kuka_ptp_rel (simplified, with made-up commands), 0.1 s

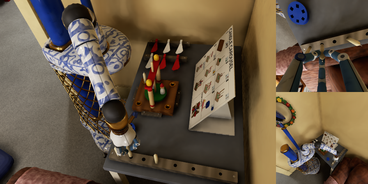R joints 43 53 6 76 -6 52 -8, 490 -363 887, -1 0 -100, 88 -47 -1, 8, tips 0 -12 146, 11 7 146, -10 6 146. Torso joints 580. Base. Camera 839 -630 1694, -43 49 -75, 84 52 -14

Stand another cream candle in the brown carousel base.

PTP_REL {A1 -1.49, A2 -1.16, A3 -0.05, A4 1.96, A5 0.12, A6 -0.79, A7 1.53}
GRIP(0.0)
